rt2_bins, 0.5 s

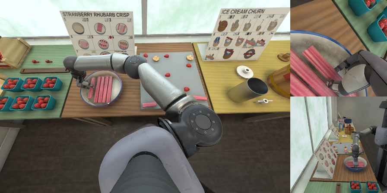R 515 155 41, -16 -35 -92, 37 84 -38, 11, tips 13 23 104, 13 54 106, 6 38 52, -8 37 47. Base. Head -26 67. Camera 104 -26 582, 35 -17 -92, -44 -90 0

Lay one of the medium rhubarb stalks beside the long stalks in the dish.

0 127 127 121 128 128 128 255 128 128 128 128 128 128 128 128 128 128 128 128 128 128 128 128 128
